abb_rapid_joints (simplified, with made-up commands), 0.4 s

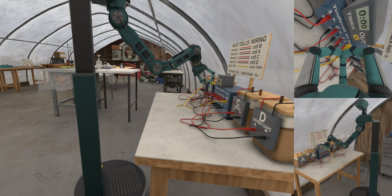R joints 12 35 87 16 -100 68, 650 -148 187, 49 -48 -73, -5 -85 52, 1, tips 0 -10 137, 5 3 134, -9 5 138. Torso joints 710. Base. Camera -56 -926 327, 31 92 -25, 95 -32 2
MoveAbsJ [12.3,34.7,87.3,15.6,-99.5,68.5], v10, fine, tool0;
g_MoveTo 1.1;
Set_thumb [0.0,-10.4,137.3];
Set_index [5.3,3.1,133.9];
Set_middle [-8.6,5.0,137.9];
Set_torso [710.2];
Set_base [0.0,0.0,0.0];

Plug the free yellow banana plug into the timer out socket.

MoveAbsJ [12.7,35.5,85.0,15.8,-97.8,67.5], v30, fine, tool0;
g_MoveTo 0.0;
Set_thumb [0.0,-3.4,132.3];
Set_index [1.3,1.1,130.9];
Set_middle [1.4,-1.0,129.9];
Set_base [0.1,0.0,0.0];
